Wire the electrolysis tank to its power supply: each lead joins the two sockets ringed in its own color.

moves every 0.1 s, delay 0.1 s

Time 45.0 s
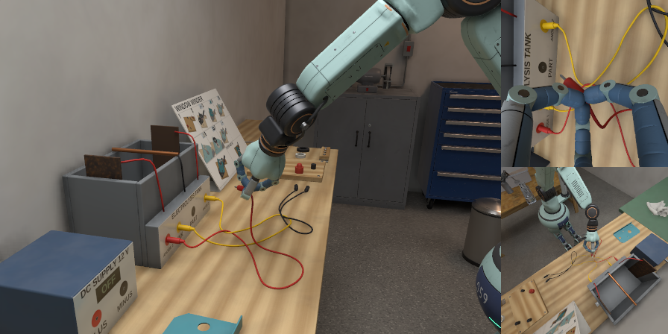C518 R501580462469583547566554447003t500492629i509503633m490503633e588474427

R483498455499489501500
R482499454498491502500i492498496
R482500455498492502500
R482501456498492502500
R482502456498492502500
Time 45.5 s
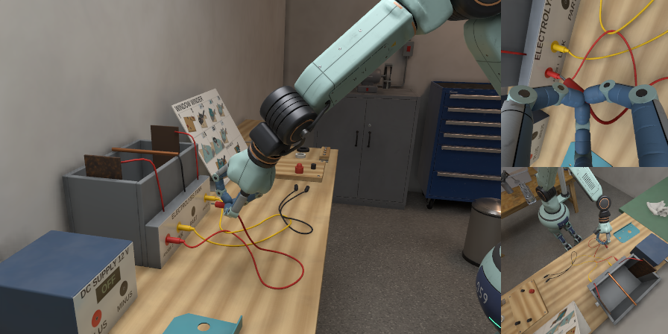C518 R491579437459583538575555462003t500491630i509503633m490503633e586476420

R482504456498493503500
R481505456498493503500
R480506455498493502500
R480506456498493502500
R480508457498494503500
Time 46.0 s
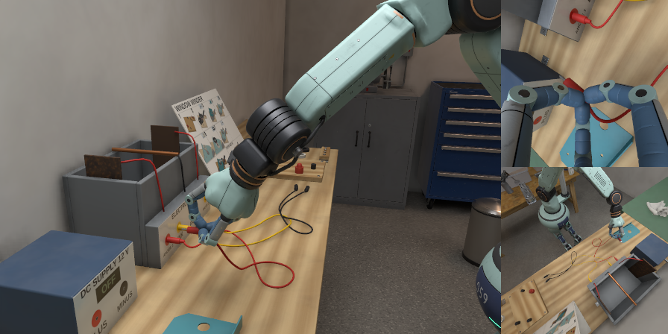C518 R480581412451582529577556470002t500491630i509502634m490503633e581482411

R480510458498494503500t500501500i492498495m508498495
R479512459498495503500
R477514460498495504500
R476518463498495504500i491497494m509498495
R476522467498496503500t500502500m510497494
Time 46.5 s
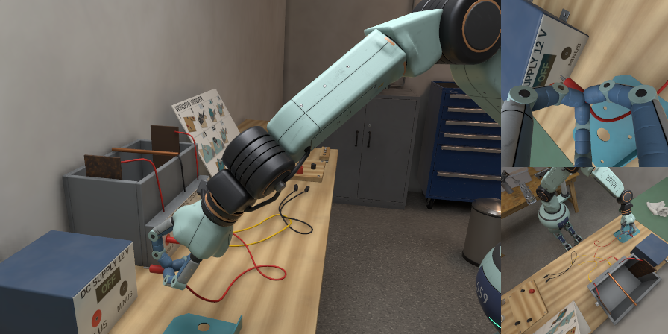C518 R469587391445581522577559476002t500492630i509503634m490503633e573493402

R478524475499498503500t500502499i490497493
R481523484499499503500
R487518493t500502499m510497493
R493512498
R497505500t500501500i492498495m508498495
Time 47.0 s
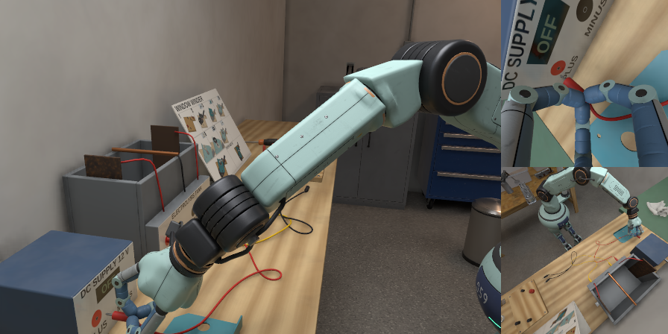C518 R458598377441578518575562478002t500492630i509502634m490503634e566509395

R499502501
hold
hold
R499499501500502500500
R498499502500503501500
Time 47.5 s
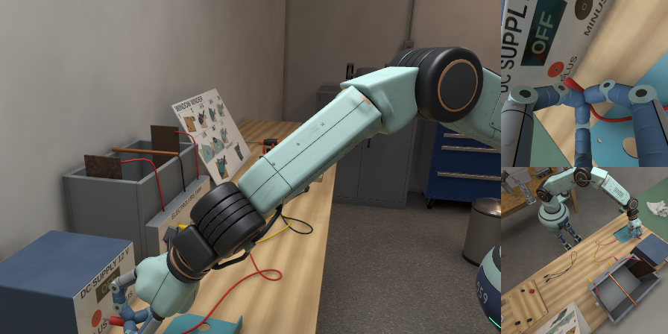C518 R456601377440578518575562478002t500492630i509503634m491503634e565511395

R496499502
R495500502
R494502501
R494503499
R495501500
